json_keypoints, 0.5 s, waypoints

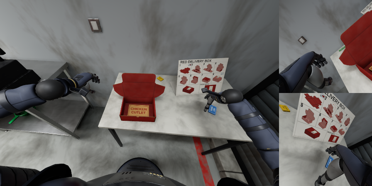R 524 -430 117, -1 1 -100, 91 -42 -1, 96, tips 15 -11 123, 21 105 124, 4 106 125, -12 106 122, -28 104 102. L 492 282 270, 36 -6 -93, -92 14 -37, 47, tips 15 -16 124, 21 -78 126, 4 -78 125, -12 -78 122, -28 -80 109. Base. Camera 128 5 646, 66 4 -75, 6 -100 0
{"right": {"points": [524.8, -430.4, 236.6, 471.2, -405.0, 117.3, 576.3, -454.1, 116.0], "thumb": [15.0, -11.2, 123.3], "index": [21.2, 105.5, 124.3], "middle": [4.2, 105.6, 124.9], "ring": [-12.5, 106.1, 121.7], "little": [-28.4, 104.0, 102.5]}, "left": {"points": [448.3, 288.4, 381.8, 461.2, 286.5, 257.9, 522.9, 277.1, 282.6], "thumb": [14.6, -15.8, 124.1], "index": [20.9, -77.9, 125.5], "middle": [4.0, -77.9, 125.1], "ring": [-12.4, -78.3, 121.6], "little": [-27.9, -80.3, 108.9]}, "base": [0.0, 0.0, 0.000]}

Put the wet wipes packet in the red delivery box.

{"right": {"points": [552.7, -542.4, 217.3, 502.4, -512.2, 97.6, 601.5, -572.5, 97.0], "thumb": [14.9, -11.5, 122.6], "index": [20.4, 105.4, 124.2], "middle": [4.1, 104.9, 125.3], "ring": [-12.5, 106.4, 122.1], "little": [-28.4, 104.0, 102.7]}, "left": {"points": [448.5, 288.4, 381.7, 461.2, 286.6, 257.7, 523.2, 277.2, 282.6], "thumb": [14.7, -15.6, 124.2], "index": [20.8, -78.0, 125.5], "middle": [4.0, -78.0, 125.1], "ring": [-12.3, -78.5, 121.7], "little": [-28.0, -80.4, 108.9]}}
